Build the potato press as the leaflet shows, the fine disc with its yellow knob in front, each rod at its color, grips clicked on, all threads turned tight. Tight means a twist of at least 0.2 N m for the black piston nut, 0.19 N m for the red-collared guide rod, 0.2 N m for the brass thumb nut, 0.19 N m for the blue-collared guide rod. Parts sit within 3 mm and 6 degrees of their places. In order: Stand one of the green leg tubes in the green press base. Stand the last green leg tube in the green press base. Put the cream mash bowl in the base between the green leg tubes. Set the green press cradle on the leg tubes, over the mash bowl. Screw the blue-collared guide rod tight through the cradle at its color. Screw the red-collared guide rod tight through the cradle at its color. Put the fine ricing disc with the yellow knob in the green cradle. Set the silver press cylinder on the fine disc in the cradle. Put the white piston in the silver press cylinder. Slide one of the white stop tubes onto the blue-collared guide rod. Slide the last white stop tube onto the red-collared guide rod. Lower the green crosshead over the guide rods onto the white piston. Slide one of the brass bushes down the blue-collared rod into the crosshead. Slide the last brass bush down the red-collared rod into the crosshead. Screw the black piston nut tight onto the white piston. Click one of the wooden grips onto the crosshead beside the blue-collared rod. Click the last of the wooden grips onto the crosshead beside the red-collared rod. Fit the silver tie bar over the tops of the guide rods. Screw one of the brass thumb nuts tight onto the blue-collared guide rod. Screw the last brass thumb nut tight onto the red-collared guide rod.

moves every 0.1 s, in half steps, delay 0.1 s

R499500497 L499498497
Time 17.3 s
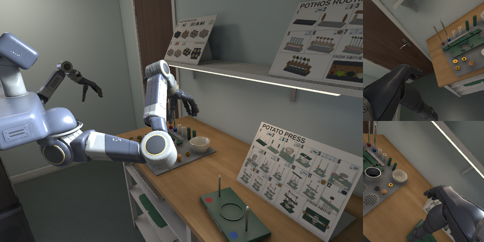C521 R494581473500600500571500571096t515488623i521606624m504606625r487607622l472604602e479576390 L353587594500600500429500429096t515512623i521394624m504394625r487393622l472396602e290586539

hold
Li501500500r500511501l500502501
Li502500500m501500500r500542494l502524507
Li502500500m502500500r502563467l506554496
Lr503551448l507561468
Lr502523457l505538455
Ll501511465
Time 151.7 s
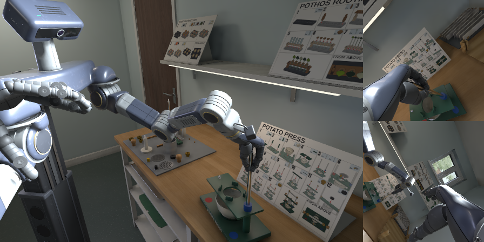C521 R452533325570571511548442566096t515488623i521606624m504606625r487607622l472604602e398585305 L546597397499600501404499470000t515460624i523451623m506440625r490459560l479460555e481582448

L499500510498614499500t502484494m500508497r500499497l500500498
L500500506500618500500t500483493i498504498l500499498
L501500504500620500500t498484493i498506497r500499498l500499498
L501500504498618499500r500499498
L501500503496616499500t497485494l500499499
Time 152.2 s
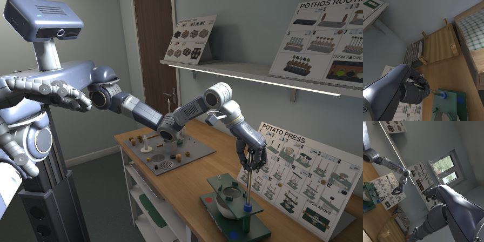C521 R451532326570571511548442566096t515488623i521606624m504606625r487607622l472604602e398585305 L546597398499600502422498563000t518458624i523449624m505441625r490458557l478459552e483588462

L501498503496572499500t498491497i499503499m500504499
L500498500496482499500t500499500i499500500m500501500r500500501l500500501
L499498497499414497500t500501500i500499500m500498500
L501498498499390497500t500502500i500497500m500497500
L502496501499386497500t498499500i500498502m501500500r500502509l501502508
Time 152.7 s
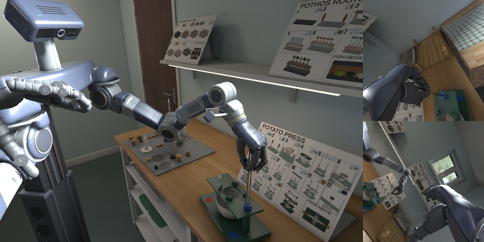C521 R451533326570571511548442566096t515488623i521606624m504606625r487607622l472604602e397585305 L546597398499600501415499553002t517461624i523450623m505438625r490458557l478459552e483588462

L502496501499384497500t498491498i500499501m501505499r500502507l501502506e496478448
L501496503501384498500t499484494i499504498m501508497r499500503l501501502
L501496504501386498500t501481492i498507497m500509496r500500497
L501498504501416498500t503481492i498505498r500500497
L500498506501502498500m499509496r500500497l500500498
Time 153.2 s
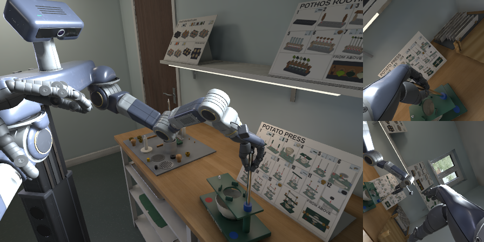C521 R452533326570571511548442566096t515488623i521606624m504606625r487607622l472604602e398585305 L546597397499600500408499461000t515460624i523449624m506439625r490459562l479460556e482581447

L498500508500578500500i499505498r500500497l500500498
L497500510498610499500l500499498e510550579
L499500508498618499500r500499497l500499498
L500500506500620500500
L501500504500618500500t498483493i498506497l500499498
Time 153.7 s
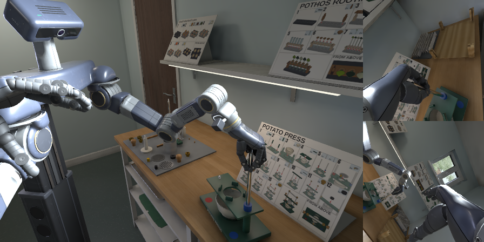C521 R451532327570571511548442566096t515488623i521606624m504606625r487607622l472604602e398585305 L546597398499600501412499547000t519458624i524448625m505441624r490459558l479459553e483588461

L501500504498616499500
L499498502496600499500t498488495i499505498m500505498r500499499
L500498500496520499500t499496499i500502500m500502500l500500501
L500498500496434499500t500501500i500499500m500499500r500500501l500501501
L498498499499396497500t500502500i500497500m500497500r500501501
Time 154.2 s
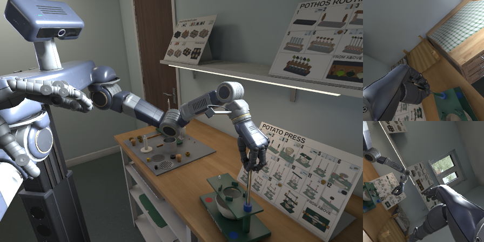C521 R452533326570571511548442566096t515488623i521606624m504606625r487607622l472604602e398585305 L546597398499600501435499576001t519460624i524449625m505440625r490458557l478459552e484587464

L501498498499386497500t496501500i500500501m501499500r500502509l501502507
L502496501499384497500t497495498i499500500m501503499
L501496503500384500500t498487496i498505498m501506498r499500504l501500503e497464438
L501496503500386500500t501481493i498508497m500509497r500500497l500500498
L501496504501394498500i499506498r500500497l501500497
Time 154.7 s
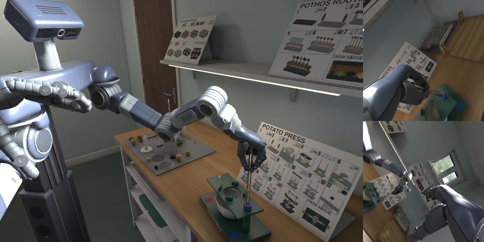C521 R452533326570571511548442566096t515488623i521606624m504606625r487607622l472604602e398585305 L546597397498600500403498477001t515460624i523449624m506440625r490460563l479460557e482582450

L498498506501464498500r500500497l501500498
L498500508501554498500i499503498r500500497l501499498
L499502508500602500500t502488496i499500500m500508497l500500498
L499502508500616500500t501486495r500499497l500500498e509542576
L500502506498618499500t499484494i499503499m500508496l500500498e509526570
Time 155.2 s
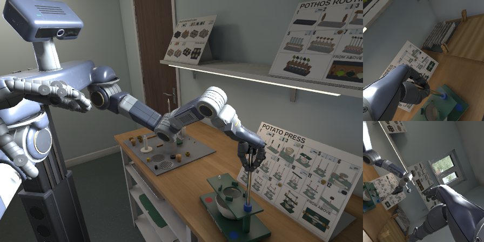C521 R451532327570571511548442566096t515488623i521606624m504606625r487607622l472604602e398585305 L546597398499600501401499517000t518459624i523449625m506441625r490460559l479460554e483587457

L500502506498618499500t498484493i499505498r500499498
L501502504498618499500l500499498
L501500503498614499500t498485494
L500498500496554499500t499493497i499502499m500504498l500499500
L500498500496464499500t501500500i500499500m500499500r500500501l500501501
